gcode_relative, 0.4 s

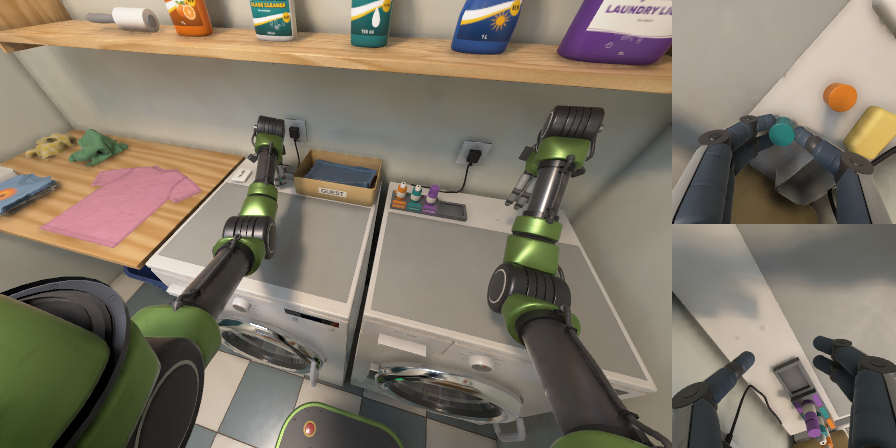R 758 -324 139, 0 0 -100, -92 38 0, 64, tips 0 -41 145, 12 40 146, -12 39 146. L 783 434 23, -1 -1 -100, 79 62 -2, 17, tips 0 17 144, 12 -17 146, -12 -16 146. Base. Camera 113 22 583, 66 19 -73, 27 -96 0

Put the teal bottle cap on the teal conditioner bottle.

T1 G91 G1 X0.0 Y0.0 Z0.0 A0.0 B0.0 C0.0 S64.2
T2 G91 G1 X-0.2 Y0.0 Z15.3 A0.0 B0.0 C0.0 S1.7
